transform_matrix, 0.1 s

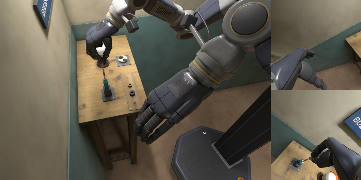R 543 -371 216, 5 -3 -100, 98 -20 6, 0, tips 16 38 124, 24 50 125, 6 56 125, -10 41 62, -22 39 56. L 492 -50 274, 0 0 -100, -100 0 0, 96, tips 15 12 123, 21 -106 124, 4 -106 125, -13 -107 122, -28 -104 102. Base. Camera 628 101 619, -26 -57 -78, -91 42 0
right matrix: 0.205 0.977 0.052 0.543 0.979 -0.204 -0.028 -0.371 -0.017 0.057 -0.998 0.216; gripper: 0.000; thumb: 0.016 0.038 0.124; index: 0.024 0.050 0.125; middle: 0.006 0.056 0.125; ring: -0.010 0.041 0.062; little: -0.022 0.039 0.056
left matrix: 0.000 -1.000 -0.002 0.492 -1.000 0.000 0.002 -0.050 -0.002 0.002 -1.000 0.274; gripper: 0.096; thumb: 0.015 0.012 0.123; index: 0.021 -0.106 0.124; middle: 0.004 -0.106 0.125; ring: -0.013 -0.107 0.122; little: -0.028 -0.104 0.102
base: 0.000 0.000 0.000

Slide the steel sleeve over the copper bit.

right matrix: 0.205 0.977 0.052 0.544 0.979 -0.204 -0.028 -0.370 -0.016 0.057 -0.998 0.212; thumb: 0.015 0.042 0.124; index: 0.024 0.049 0.125; middle: 0.006 0.053 0.124; little: -0.021 0.039 0.057
left matrix: 0.000 -1.000 -0.001 0.492 -1.000 0.000 0.002 -0.050 -0.002 0.001 -1.000 0.274
